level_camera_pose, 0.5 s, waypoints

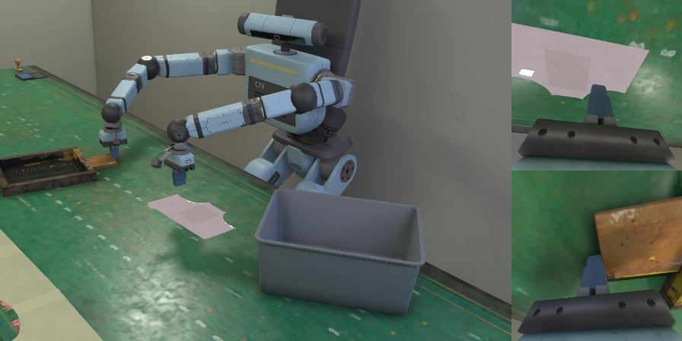R -514 878 2085, 0 100 0, -86 1 -52, 0. L -211 794 1694, 0 100 0, -68 0 73, 0. Camera 896, 2 40 92, 100 -5 0
R372719771500600500414501448000 L447699674500600500432500573000

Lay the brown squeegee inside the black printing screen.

R370712770500600500414500448000 L447699673
